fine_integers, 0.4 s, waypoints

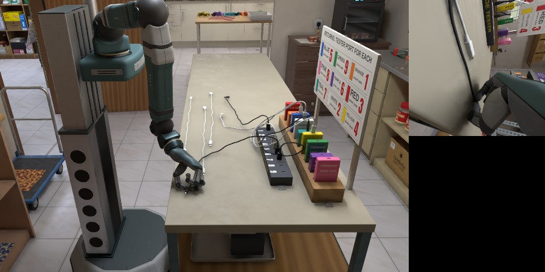R 360 -423 1, -11 -65 -75, 97 -23 6, 0, tips 18 35 105, 19 56 107, 7 45 66. Base. Camera 438 -1291 639, -3 89 -45, 100 2 -1
35956,-42340,78,20220,15723,-7101,25,1756,3520,10502,1862,5638,10711,650,4450,6647,0,0,0

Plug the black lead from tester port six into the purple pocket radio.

36602,-42138,2168,20141,15767,-6991,0,1777,3546,10560,1864,5394,10650,649,4452,6637,2,0,-2
